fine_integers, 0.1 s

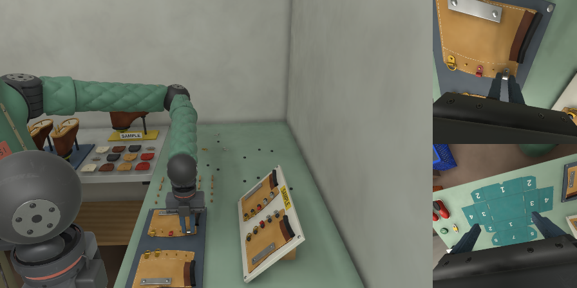R 548 -541 323, 0 0 -100, 0 100 0, 110. L 610 13 35, 0 0 -100, 100 -1 0, 15. Base. Camera 734 -809 707, -3 90 -43, 100 1 -4
54780,-54068,32309,-5,-31394,-23,11000,60963,1252,3501,-22251,-22135,-41,1540,0,0,0

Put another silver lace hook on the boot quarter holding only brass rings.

54765,-54072,32316,-8,-31405,-8,11000,61779,2144,5439,-22397,-22087,-15,1540,1,0,2
